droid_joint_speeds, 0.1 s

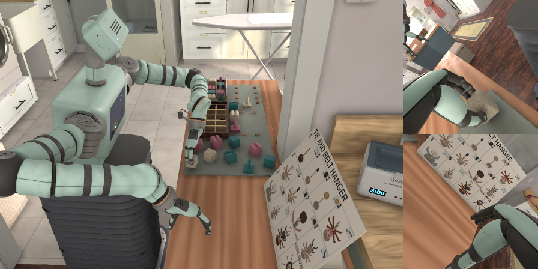R joints 81 123 -81 130 -111 46 -154, 416 -419 144, 0 0 -100, 100 0 0, 81, tips 13 -10 103, 18 89 104, 3 90 105. L joints 73 42 -62 117 104 -72 6, 377 -22 61, 0 0 -100, 14 99 0, 31, tips 13 -16 105, 18 -60 105, 4 -60 105. Torso joints 195. Base. Camera 516 -1000 849, -8 82 -57, 100 8 -3

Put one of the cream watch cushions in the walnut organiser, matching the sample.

[0.00, 0.00, 0.01, 0.01, -0.01, 0.01, 0.01, 0.00, 0.000, 0.000, 0.000, 0.000, 0.000, 0.000, 0.000, 0.000, 0.000, 0.04, 0.52, 0.18, 0.26, 0.47, -0.10, -0.06, 0.82, 0.000, 0.000, 0.000, 0.000, 0.000, 0.000, 0.000, 0.000, 0.000, 0.000, 0.000, 0.000, 0.00]
